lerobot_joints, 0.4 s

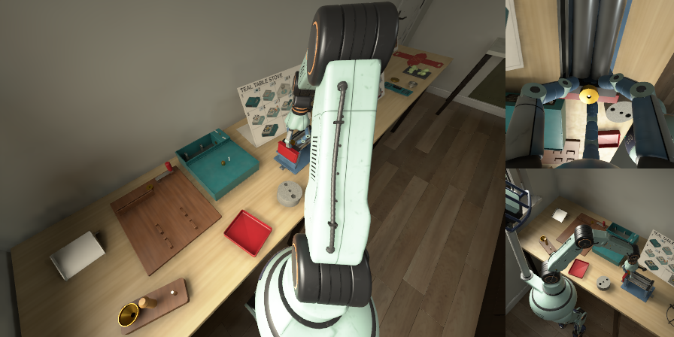R joints 48 29 98 4 49 153, 344 -381 146, -1 0 -100, -92 39 0, 36, tips 0 -26 146, 22 9 145, -22 17 146. Torso joints 313. Base. Camera 25 158 700, 46 -43 -78, -69 -73 0
{"j1.pos": 47.6, "j2.pos": 29.5, "j3.pos": 98.1, "j4.pos": 4.4, "j5.pos": 49.3, "j6.pos": 152.6, "grip.pos": 25, "thumb_x.pos": 0.0, "thumb_y.pos": -25.5, "thumb_z.pos": 145.9, "index_x.pos": 22.3, "index_y.pos": 9.2, "index_z.pos": 144.9, "middle_x.pos": -21.7, "middle_y.pos": 17.4, "middle_z.pos": 145.9, "t1.pos": 312.5, "forward.pos": 0.0, "left.pos": 0.0, "turn_left.pos": 0.0}

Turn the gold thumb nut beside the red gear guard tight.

{"j1.pos": 47.2, "j2.pos": 28.8, "j3.pos": 98.8, "j4.pos": 4.3, "j5.pos": 49.1, "j6.pos": 120.0, "grip.pos": 25, "thumb_x.pos": 0.0, "thumb_y.pos": -26.1, "thumb_z.pos": 146.0, "index_x.pos": 22.7, "index_y.pos": 12.5, "index_z.pos": 146.3, "middle_x.pos": -22.3, "middle_y.pos": 13.9, "middle_z.pos": 146.5, "t1.pos": 312.5, "forward.pos": 0.0, "left.pos": 0.0, "turn_left.pos": 0.0}
